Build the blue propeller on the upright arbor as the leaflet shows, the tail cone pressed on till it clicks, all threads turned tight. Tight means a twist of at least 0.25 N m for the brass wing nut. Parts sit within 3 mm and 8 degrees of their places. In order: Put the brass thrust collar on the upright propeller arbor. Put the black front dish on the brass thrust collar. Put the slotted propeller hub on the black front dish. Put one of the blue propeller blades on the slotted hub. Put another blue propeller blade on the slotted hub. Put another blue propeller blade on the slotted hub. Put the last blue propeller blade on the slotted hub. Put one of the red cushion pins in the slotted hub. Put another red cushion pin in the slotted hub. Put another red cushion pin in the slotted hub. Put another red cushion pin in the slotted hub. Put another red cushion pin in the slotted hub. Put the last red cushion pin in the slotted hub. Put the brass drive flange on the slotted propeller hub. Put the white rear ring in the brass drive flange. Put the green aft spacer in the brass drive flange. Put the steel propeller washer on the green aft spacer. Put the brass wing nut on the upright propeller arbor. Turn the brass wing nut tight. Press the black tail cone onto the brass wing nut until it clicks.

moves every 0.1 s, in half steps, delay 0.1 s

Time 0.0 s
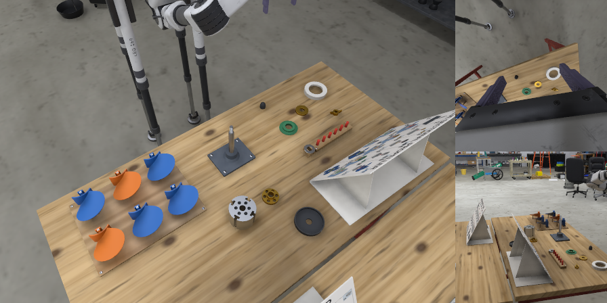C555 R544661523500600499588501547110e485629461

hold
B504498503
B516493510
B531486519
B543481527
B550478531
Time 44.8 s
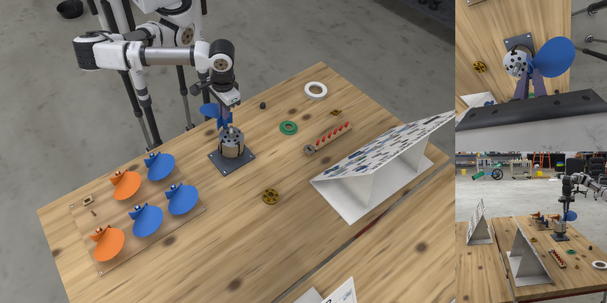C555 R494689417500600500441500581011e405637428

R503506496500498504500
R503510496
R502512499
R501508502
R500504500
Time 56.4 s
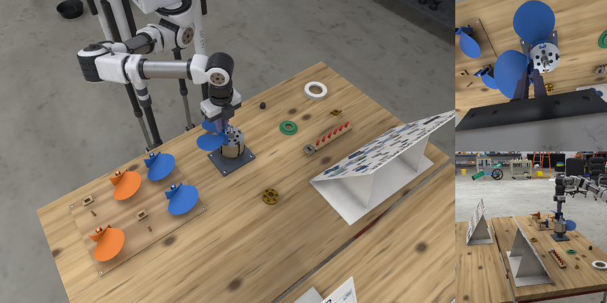C555 R493691404498600498581502559011e407644425

hold
R500504500
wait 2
R500498500
hold
R500500500
R500510500
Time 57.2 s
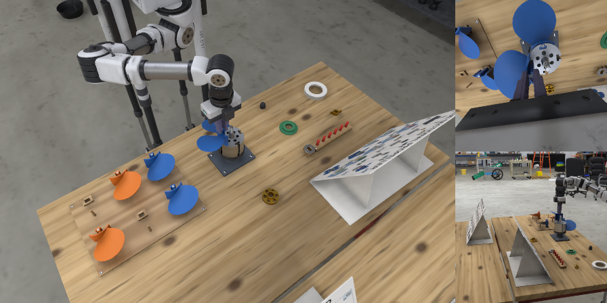C555 R493692404498600499581502559011e406644425

R500524500
R500536500
R499550498
R501558497
R500542500
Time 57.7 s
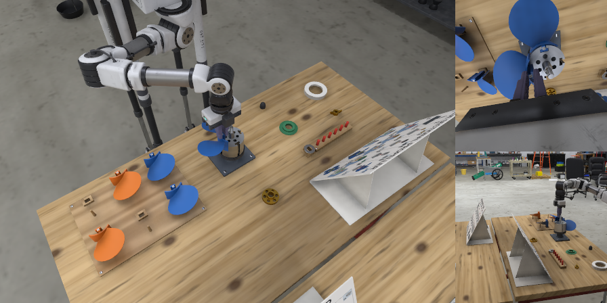C555 R493702404498600499581502559011e406649424

R500530500
R500522500
R500512500
hold
hold
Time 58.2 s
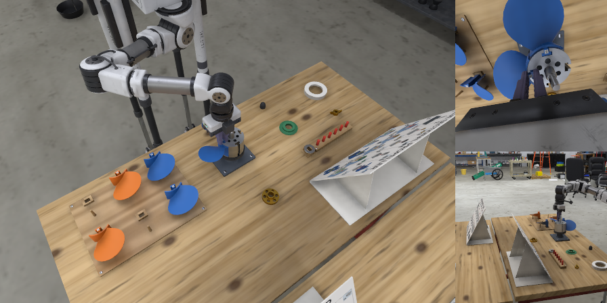C555 R493706404499600499581502559011e405652423

R500500500500498500510
R500500500500498500505
hold
hold
hold
hold
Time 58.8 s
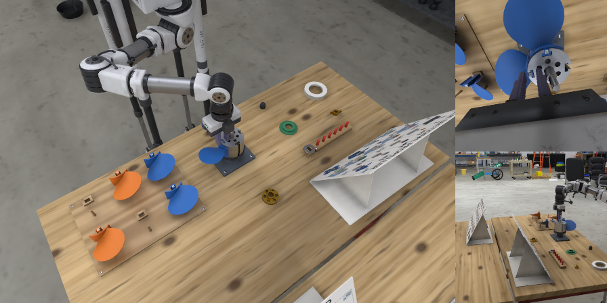C555 R493706404499600499580502560016e405652423

hold
hold
R500484500
R496470500500504500500
R477464498500518500500
R454466495500534500510
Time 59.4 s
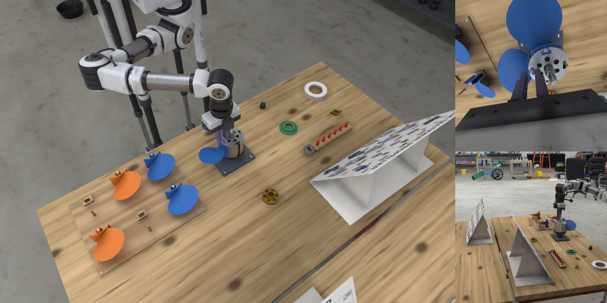C555 R491702404498600499583502555016e404649425

R426476493500554500500
R406490493499572498500
R394502490499580498500
R391510489501582497500
R391518489502582499500
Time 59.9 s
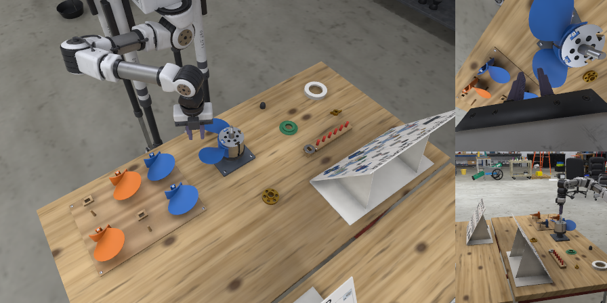C555 R467699402499600499600501495026e386647441

R392522491502582499500
R392528491500580500500
R396536491500578500500
R408542492500570500500
R424546494500556500500
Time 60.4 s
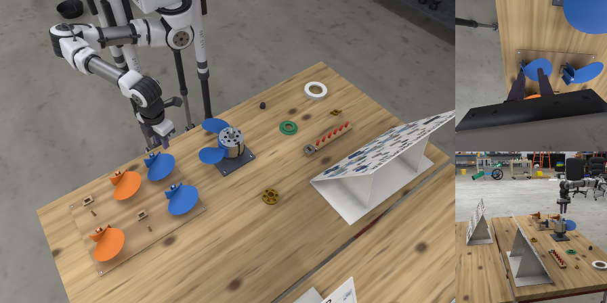C555 R440708400500600500572500430026e372649460

R451542494500536500500
R474532497500518500500
R493518499500506500500
hold
R500500500
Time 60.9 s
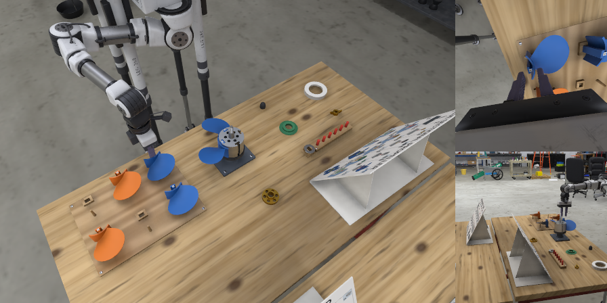C555 R433715399500600500558500419026e369652463

hold
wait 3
R501508502
R499518503
R499526503
R500526500
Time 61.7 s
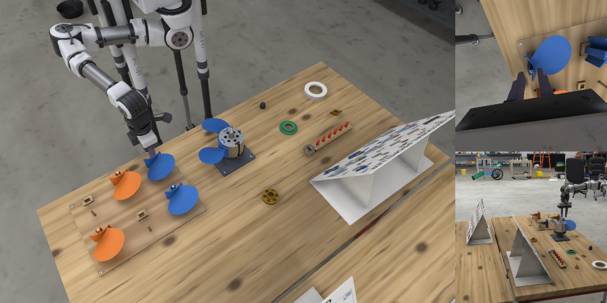C555 R433718399500600500559500419026e369653464

R500518500
hold
hold
R500500500500500500474
hold
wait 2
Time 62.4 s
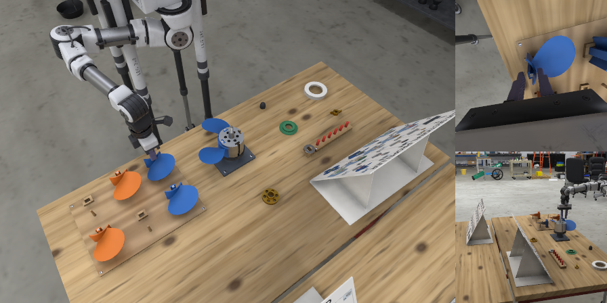C555 R433720399500600500559500419021e369654463

hold
hold
hold
hold
R500488500
R500476500
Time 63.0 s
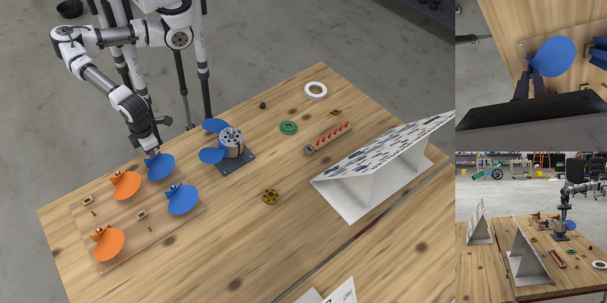C555 R433719399500600500559500419011e369654463

R500466500
R504456500500496500500
R520440504500488500500
R539424508500478500500
R559420512500466500500
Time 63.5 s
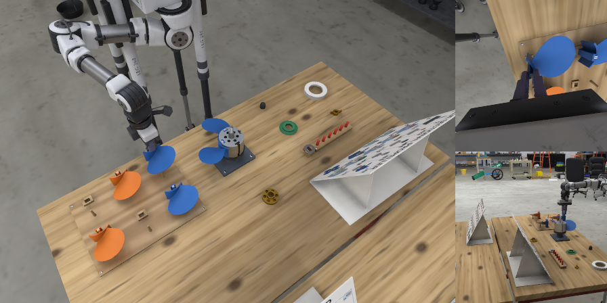C555 R437706400500600500565500424011e371647462

R571422515500458500500
R580428515500452500500
R585432517500448500500
R590438517500446500500
R591442519502446499500e551472445
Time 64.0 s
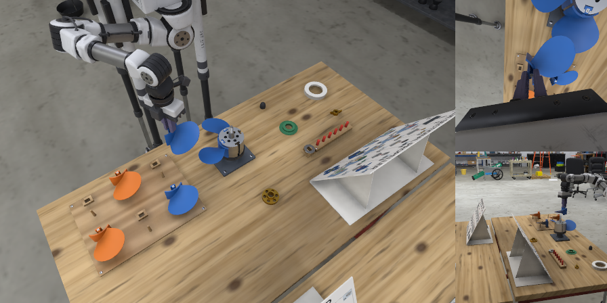C555 R460685405499600500593500465011e381640450

R593448520502444499500
R598452520499442498500
R601456521499442498500
R601462521500440500500
R603472522500438500500
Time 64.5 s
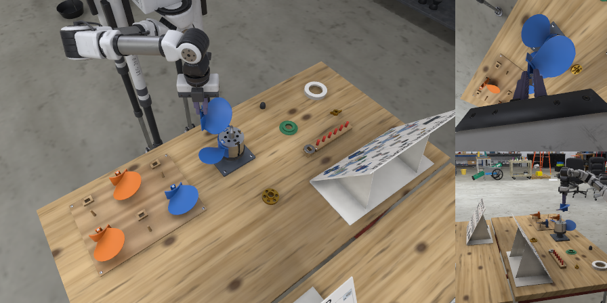C555 R486674411499600500598501518011e399634434

R605484521500438500500e586494444
R598506520499442498500e583504450
R585530517499450498500e571516458
R556560511499466498500
R529576504500484500500
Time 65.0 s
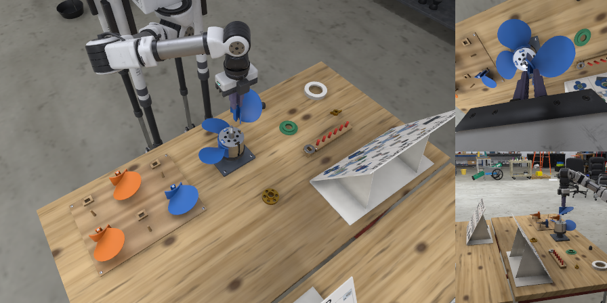C555 R507679415500600500582500557011e418637422

R508566503500494500500
R503546501
R500522500
hold
R498500501
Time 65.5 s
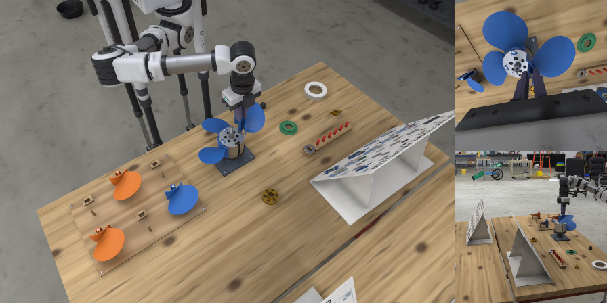C555 R508689415500600500581500559011e419642420

hold
hold
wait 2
R498502496502500499500
R500504496
R500510496
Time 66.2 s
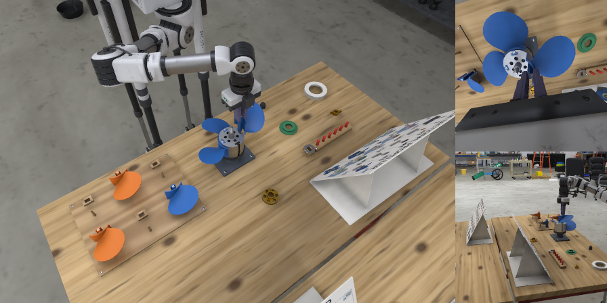C555 R508690415500600501581500559011e418643419

R500512500
R500508500
hold
R500500500
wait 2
R500510500
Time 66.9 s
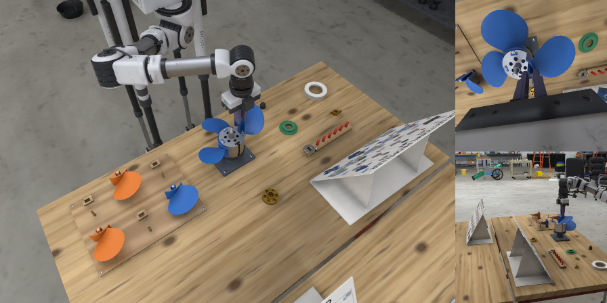C555 R508692414500600501581500559011e418644419

R500524500
R500536500
R500550500501502502500
R502554499
R500542500500500500500
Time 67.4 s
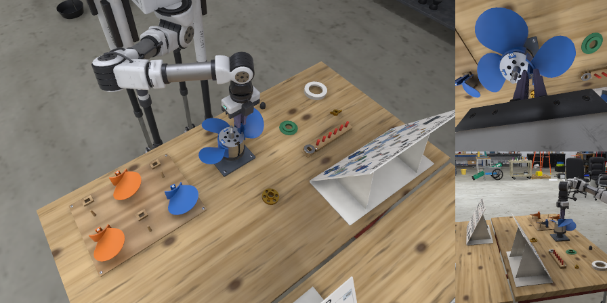C555 R508702414499600501581500558011e418648418

R500528500
R500520500
R500510500
hold
hold
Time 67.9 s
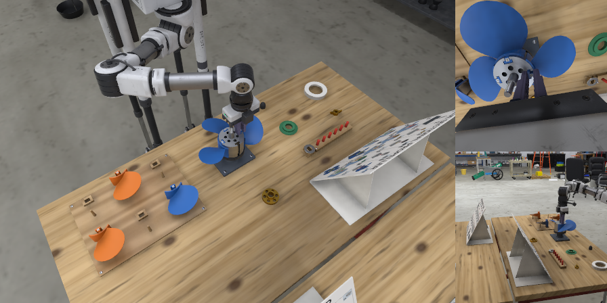C555 R508706414500600501581500559011e418650418

R500500500500500500510
R500500500500500500505
hold
hold
hold
hold
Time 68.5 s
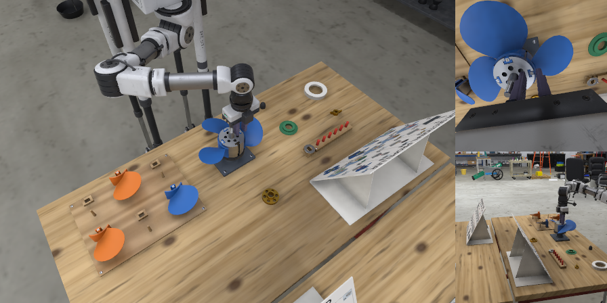C555 R508706414500600501581500559016e418650418

hold
hold
R500486500
R500466500
R500438500
R498418501
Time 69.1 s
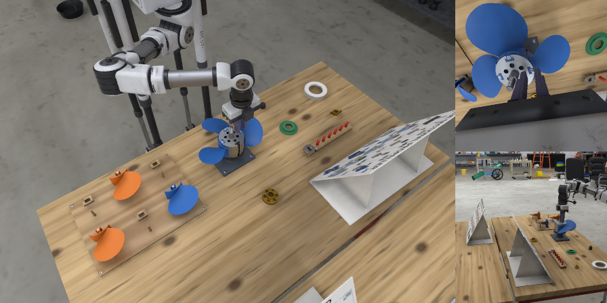C555 R508699414500600501581500559016e418647418

R497424499500502500500
R492444493500508500500
R474468477500522500500
R455484461500538500510e464484521
R435500447501554502500e449488528
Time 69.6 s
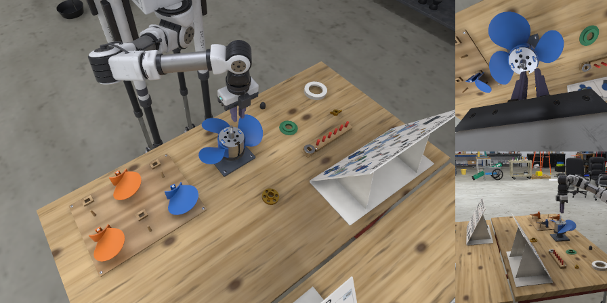C555 R501686409500600501591500541016e414641422

R426510436501564502500e444494531
R421518431500568500500e445498533
R419522430500568500500e448502531
R419526430498568501500
R421532431498568501500
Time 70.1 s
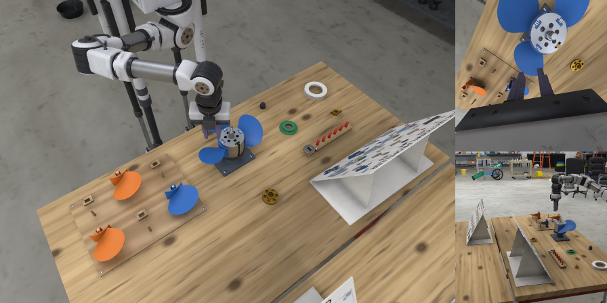C555 R480692390500600500598500479026e400640430

R422536433500566500500
R423540435500564500500
R426546437500562500500
R430554440498560501500
R440562447498552501500
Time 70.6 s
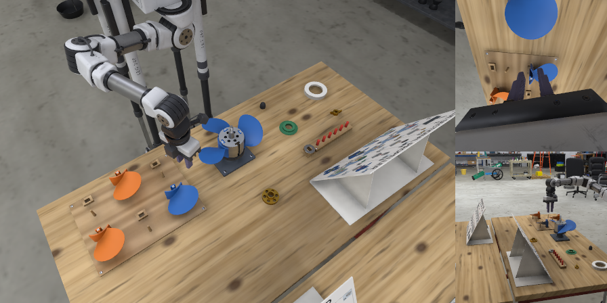C555 R462702375500600501574500433026e393645434

R450564459498542501500
R468554475500526500500
R486540489500512500500
R496522497
hold
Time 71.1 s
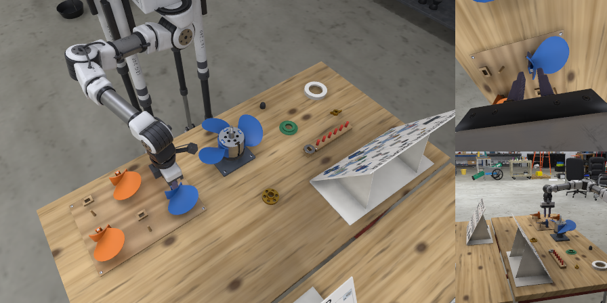C555 R455715369500600501558500418026e392651433

hold
hold
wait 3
R500508500
R499518498498498501500
R499526498
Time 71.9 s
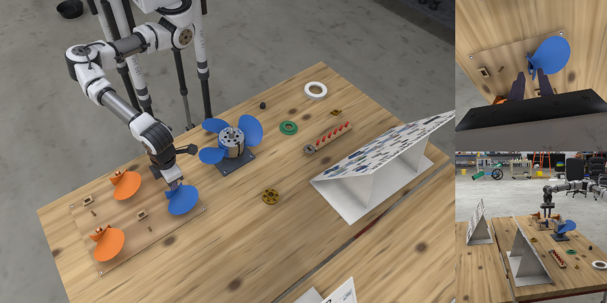C555 R455716369500600500558500419026e392651433

R500526500
R500518500
hold
hold
R500498500500500500474
hold
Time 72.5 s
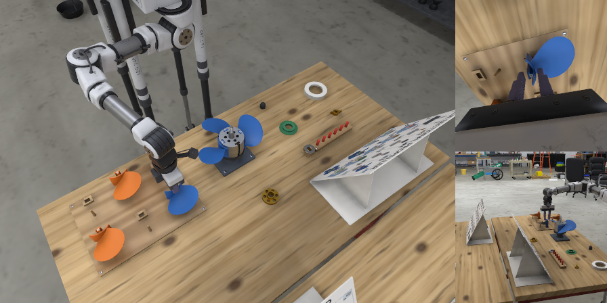C555 R455720369500600500559500419026e391653433

R500500500
hold
hold
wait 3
R500490500
R500478500
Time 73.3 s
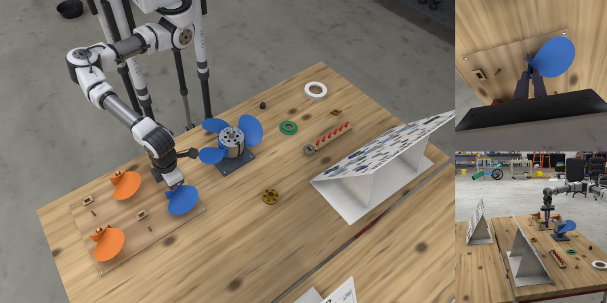C555 R455719369500600500559500419011e391653433

R500468500
R500460500
R504440503
R509418505
R520408515
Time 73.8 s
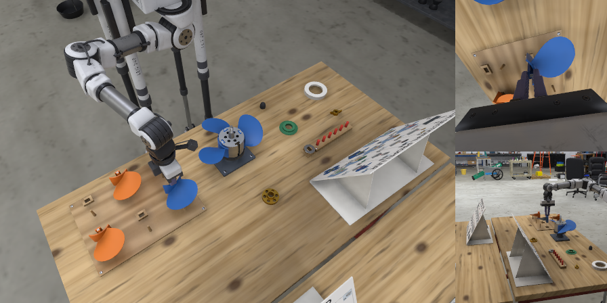C555 R455706369500600500559500419011e392646434

R536410525
R554422534
R569434543
R578450549
R585464553502500499500e533488480
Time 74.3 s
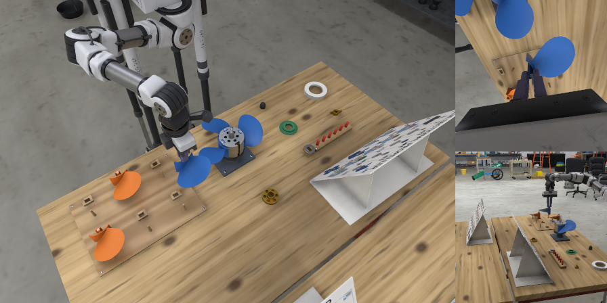C555 R470686379499600499559500419011e399635434

R586478557e536506472
R589488558e540502472
R588498556
R588506556
R585516555
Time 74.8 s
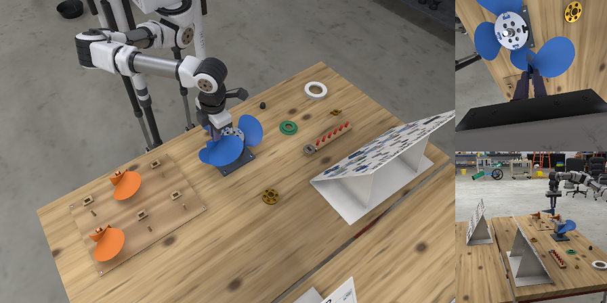C555 R493684394499600500559500419011e410634427

R577522550e547516469
R554526534e532536469
R531524519e518534478
R512514507e507514492
hold
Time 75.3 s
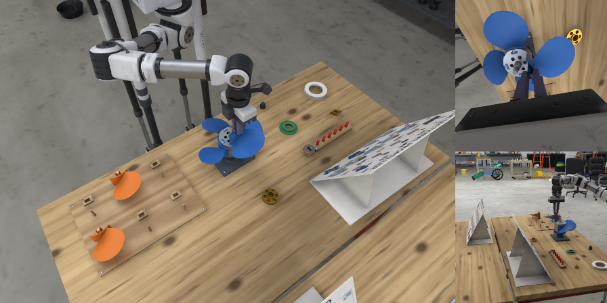C555 R506689402500600500559500419011e418639421

hold
hold
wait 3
R498502501499498498500
R498506501498498496500
R500510500
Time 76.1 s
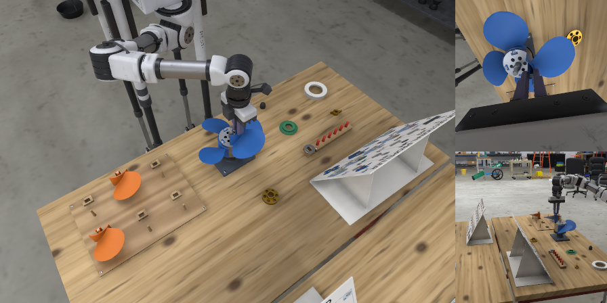C555 R506690402501600499559499419011e417639421

R500512500
hold
R500502500
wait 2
R500510500
R500524500
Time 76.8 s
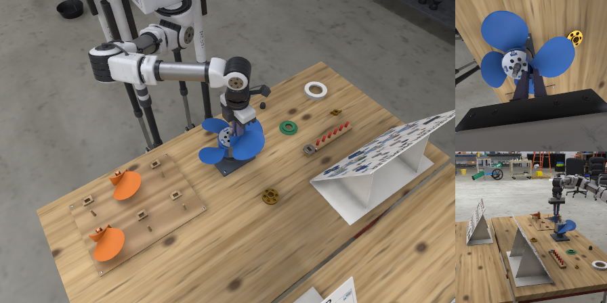C555 R506692402501600499559499419011e417641421

R500538500
R500544500
R500546500
R500540500
R500532500
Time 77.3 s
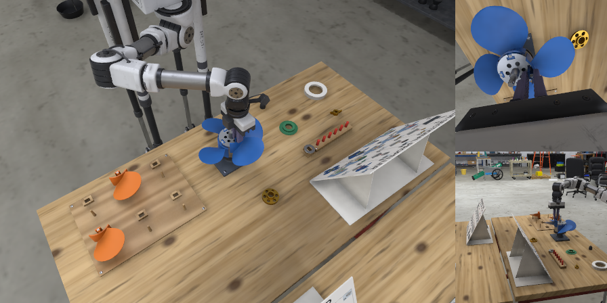C555 R506702402501600499559499420011e416646419

R500522500
hold
hold
hold
R500500500498500501510
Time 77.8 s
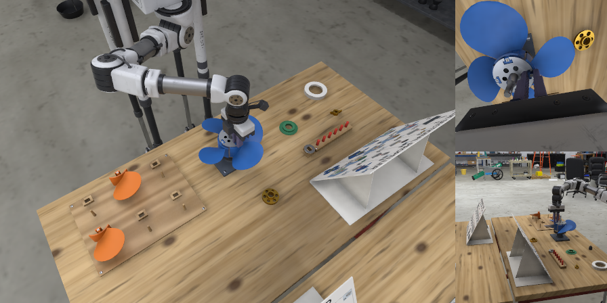C555 R506706402501600499559499419011e416647419

R500500500498500501505
hold
hold
hold
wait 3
R500486500
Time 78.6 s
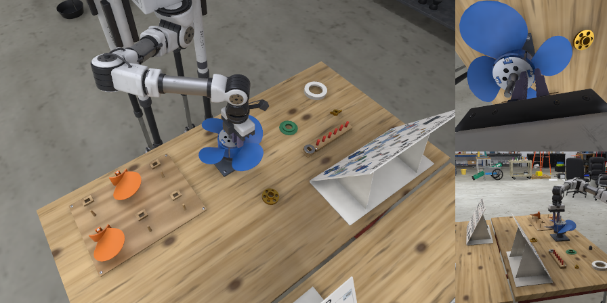C555 R506706402501600498559498420016e416647419

R503470501500502500500
R517458503502514499500
R537458509502528499500
R564470514502550499500
R585488520503568501503
